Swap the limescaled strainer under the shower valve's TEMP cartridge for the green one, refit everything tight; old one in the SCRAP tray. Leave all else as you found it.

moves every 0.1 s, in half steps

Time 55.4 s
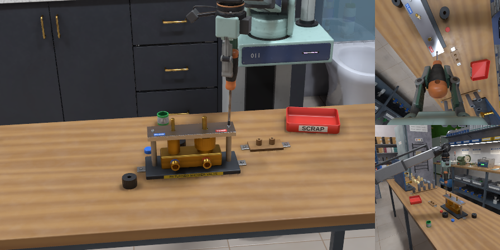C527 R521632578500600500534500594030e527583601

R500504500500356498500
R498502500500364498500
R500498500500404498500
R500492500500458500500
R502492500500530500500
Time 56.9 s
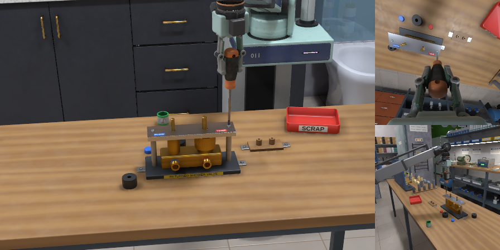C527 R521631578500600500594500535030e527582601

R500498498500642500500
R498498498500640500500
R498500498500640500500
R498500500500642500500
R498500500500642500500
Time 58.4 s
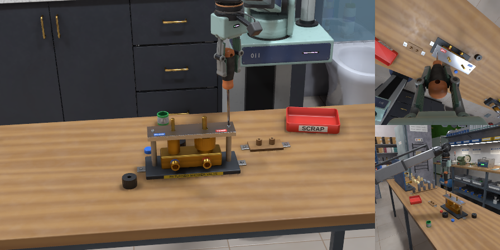C527 R520632578500600500419500442030e526583601

hold
R500504500502452500500
R500504498500406500500
R500504498500370502500
R500504498500360502500
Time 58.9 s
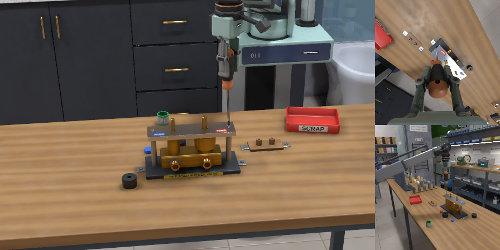C527 R520632578500600499450500413030e526583601

R502504498500356502500
R502504498500356502500
R502504498500356502500
R500504498500358502500
R500504498500358500500
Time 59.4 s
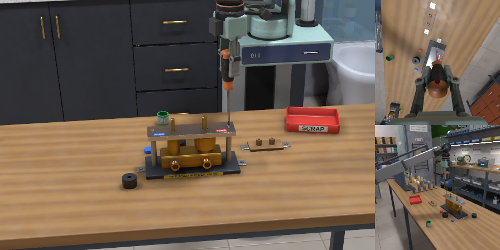C527 R520632578500600500552500415030e526583601

R500504500500356500500
R502504500500356502500
R502504500498356502500
R502504500500356500500
R500504500500356500500
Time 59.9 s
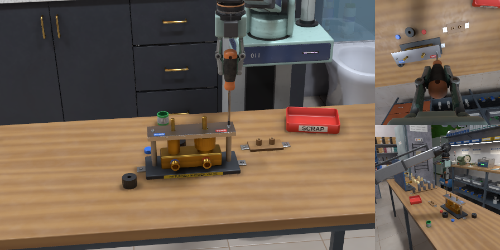C527 R521632578500600500600500494030e527583601

R500504500500356500500
R500504502498356500500
R500504500498356500500
R500504500500356500500
R500504500500356500500
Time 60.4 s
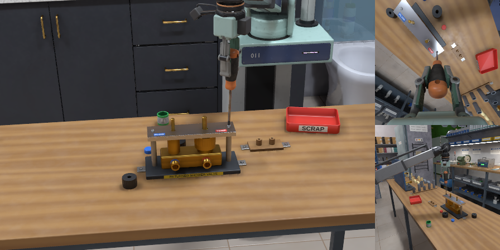C527 R521632579500600500544500590030e527583601

R500504500500356500500
R500504500500356500500
R500504500500364500500
R500500500500404500500
R500494500500456498500
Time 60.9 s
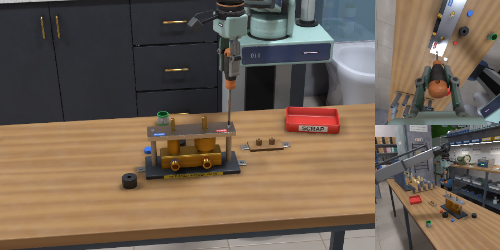C527 R520632579499600500449500586030e527583602

R500494500500530498500
R502494500500588498500
R502498500500624500500
R502498498502636500500
R502498498502640500500
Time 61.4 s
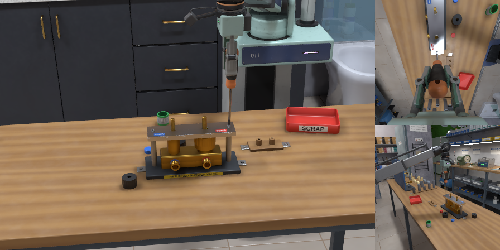C527 R521631579500600500504500600030e527582601

R502500498500642500500
R502500498500642500500
R500500498500642500500
R500500498500642500500
R500500498500642500500
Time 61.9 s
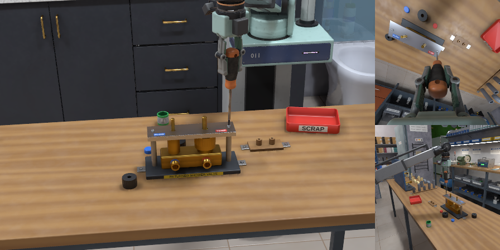C527 R521631578500600500584500554030e527582601

R500500498500642500500
R498498498500642500500
R498500498500642500500
R498500500500640500500
R498500500500640500500
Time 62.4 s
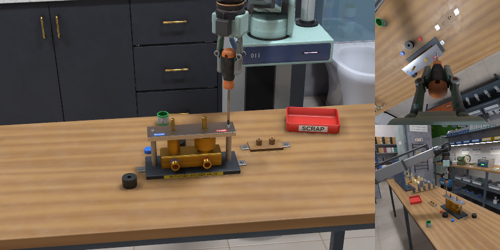C527 R520631578500600500582500443030e526582600

R498498500500642500500
R498498500500642500500
R498500500500642500500
R498500502500642500500
R498500502500642500500
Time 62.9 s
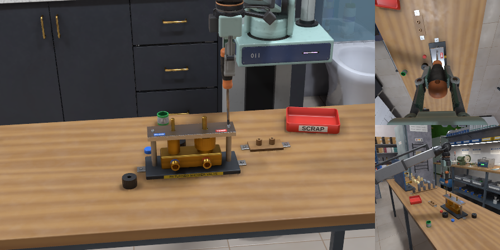C527 R520631578500600500489500401030e526582600

R498500502500642500500
R498500502500634500500
R500504502500594500500
R500510500
hold
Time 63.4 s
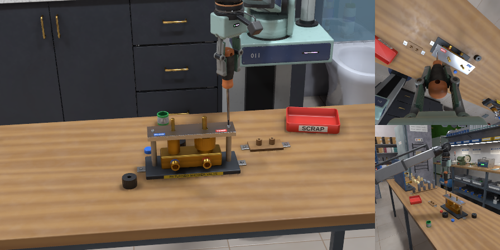C527 R520632578500600500419500441030e526583601

hold
hold
R500504500500452500500
R500504500500406500500
R500504498500370500500
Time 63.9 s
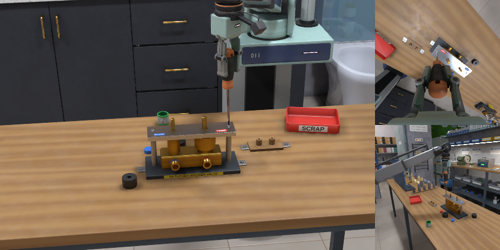C527 R520632578500600499434500425030e526583601

R502504498500360502500
R502504498500356502500
R502504498500356502500
R500504498500356500500
R500504498500356500500
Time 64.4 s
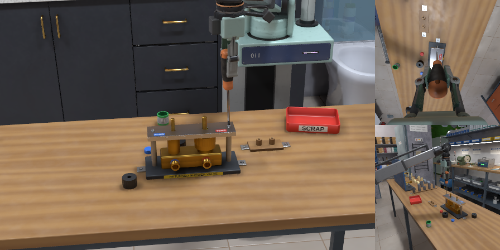C527 R520632578500600500522500403030e526583601

R502504500500356500500
R502504500500356502500
R502504500500356502500
R502504500500356500500
R500504500500356500500
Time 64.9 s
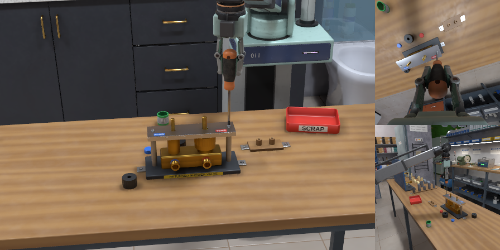C527 R521632578500600500599500483030e527583600

R500504502500356500500
R500504502498356500500
R500504502500356500500
R500504500500356500500
R500504500500356500500
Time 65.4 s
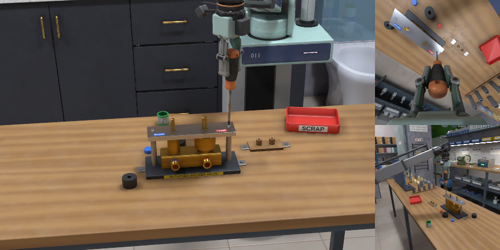C527 R521632578500600500562500578030e527583601

R500504500500356500500
R498504500500356500500
R498504500500356500500
R498504500500364500500
R500498500500404500500
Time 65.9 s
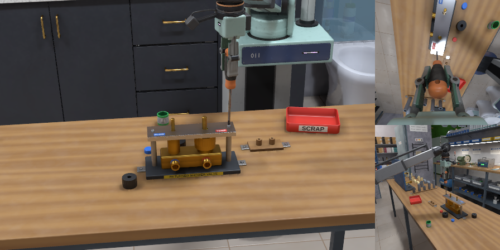C527 R520632579500600500462500592030e526583601

R500494500500456500500
R502494500500528500500
R502494500500588498500
R502498500500624500500
R502498500500638500500
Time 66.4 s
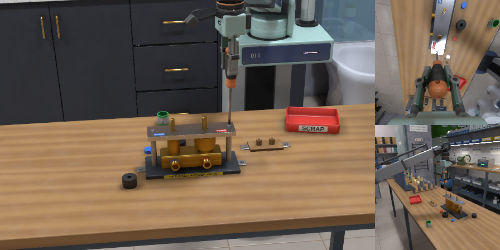C527 R521631578500600500483500599030e526582601

R502498500500640500500
R502500498500642500500
R500500498500642500500
R500500498500642500500
R500500498500642500500
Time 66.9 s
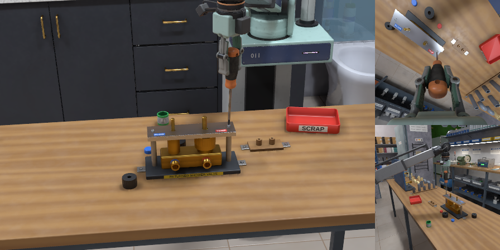C527 R521631578500600500578500562030e527582601

R500500498500640498500
R500500498500640498500
R498500498500642500500
R498500498500642500500
R498500498500642500500
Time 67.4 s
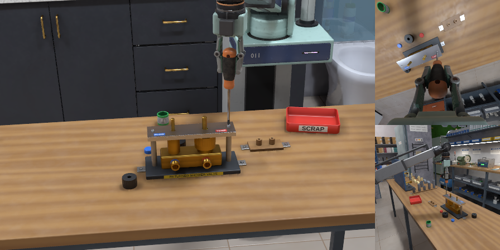C527 R520631578500600500592500462030e526582601

R498498500500642500500
R498498500500642500500
R498498500500642500500
R498500500500640500500
R498500502500640500500
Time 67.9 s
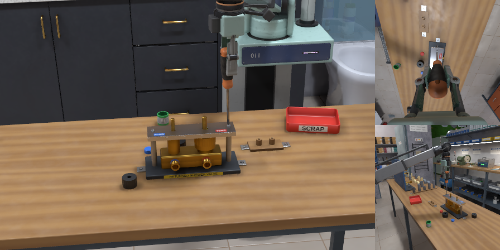C527 R520631578500600500511500401030e526582601

R498500502500642500500
R498500502500642500500
R498500502500634500500
R500506502500594500500
R500510500
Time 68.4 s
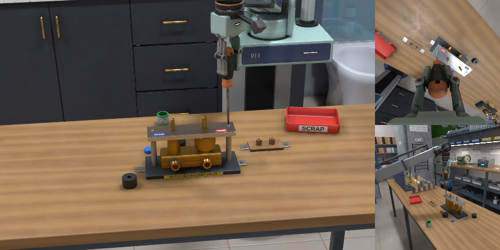C527 R520631578500600500423500437030e526583601

R500508500500516500500
hold
hold
R500504500
hold
R500504500500492500500
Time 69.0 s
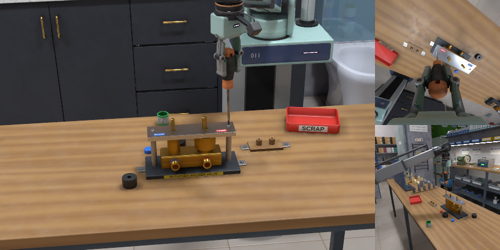C527 R520632578500600500418500442030e526583601

R500504500500452500500
R500504498500406500500
R500504498500372502500
R502504498500360502500
R502504498500356502500
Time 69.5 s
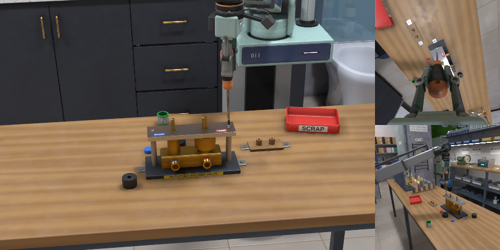C527 R520632578500600499480500402030e526583601

R502504498500356500500
R500504498500356500500
R502504498500356500500
R502504500500356502500
R502504500500356502500
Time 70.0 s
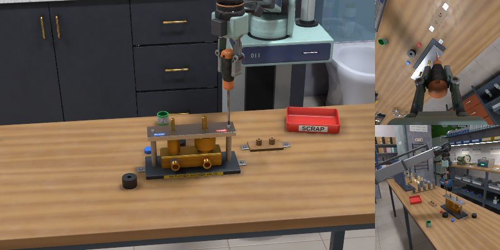C527 R521632578500600500576500435030e526583600

R502504500500356500500
R500504500500356500500
R500504500500356500500
R500504502500356500500
R500504502500356500500
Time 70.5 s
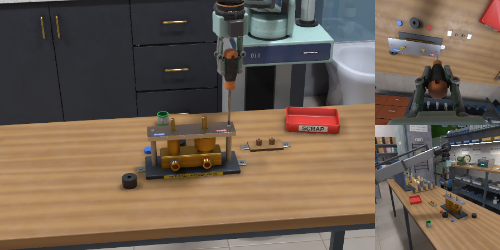C527 R521632578500600500593500536030e526583601

R500504502500356500500
R500504502500356500500
R500504500500356500500
R500504500500356500500
R500504500500356500500
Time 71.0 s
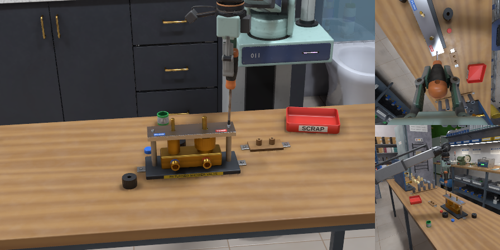C527 R520632578500600500524500597030e527583601

R500504500500356500500
R498504500500364500500
R498498500500404500500
R500494500500456500500
R500494500500528500500
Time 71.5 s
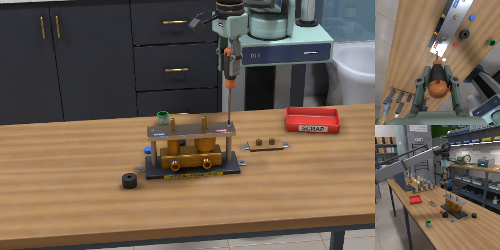C527 R520631579500600500446500584030e526583601

R502494500500588500500
R502498500500624500500
R502498500500638500500
R502498500500640500500
R502500498500642500500
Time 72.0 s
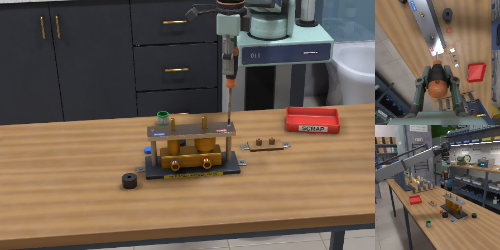C527 R521631579500600500525500597030e527582601

R502500498500642500500
R502500498500642500500
R500500498500640500500
R500500498500640500500
R498500498500642500500
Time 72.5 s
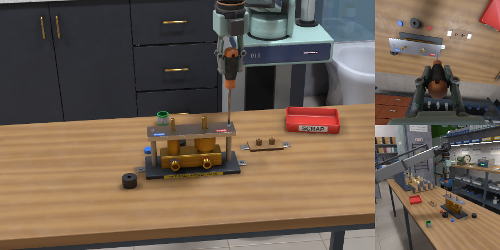C527 R521631578500600500597500525030e527582601

R498500498500642500500
R498500498500642500500
R498500498500642500500
R498498500500642500500
R498498500498642500500
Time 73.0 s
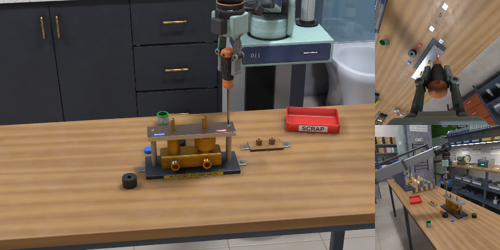C527 R520631578500600500560500420030e526582600

R498498500498640500500
R498500500500640500500
R498500502500642500500
R498500502500642500500
R498500502500642500500
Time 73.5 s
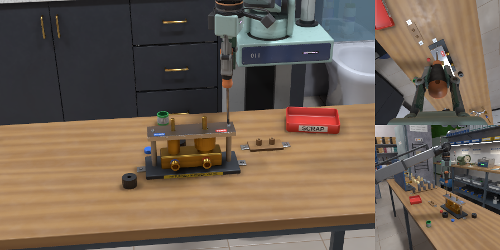C527 R520631578500600500458500409030e526582601

R500500502500634500500
R500506502500594500500
R500510500500548500500
R500508500
hold
